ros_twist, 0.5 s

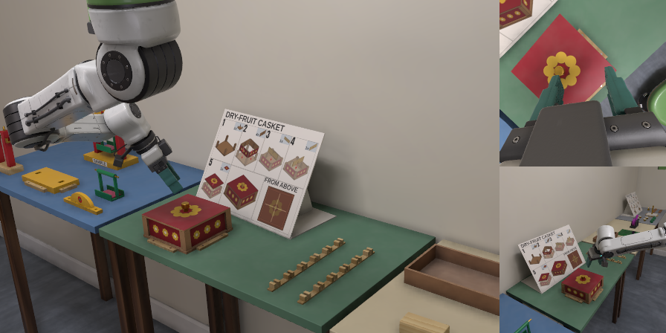R 660 406 180, 40 -25 -88, -53 -85 0, 60. Base. Camera -265 -908 810, 63 69 -35, 72 -69 -6

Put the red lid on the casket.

finished: true
